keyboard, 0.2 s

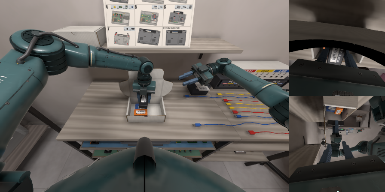R 201 296 411, -94 28 -22, 28 20 -94, 34. L -1 405 375, -1 100 -2, 99 0 -11, 46. Base. Head 0 45. Camera 1318, 0 71 71, 100 0 0

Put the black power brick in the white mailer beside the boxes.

R> a12 r5 w9 k3 e4 j3 L> d39 f6 w3 q4 x7
